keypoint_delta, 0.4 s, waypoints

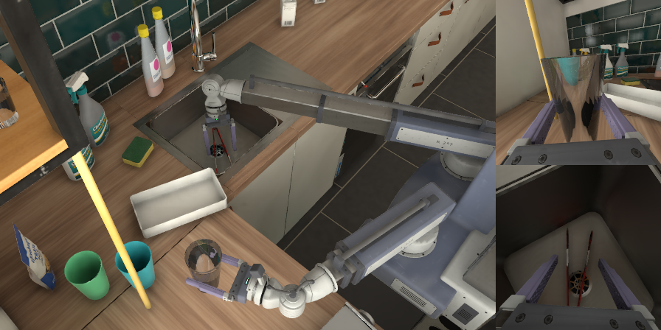R -94 1249 1015, 8 93 -37, -98 0 -22, 80. L -121 1037 475, -93 3 37, 37 0 93, 71. Camera 2077, 0 80 60, 100 0 0

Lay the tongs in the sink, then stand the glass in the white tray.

R504474490480452399476437433 L433495617551493539517493580
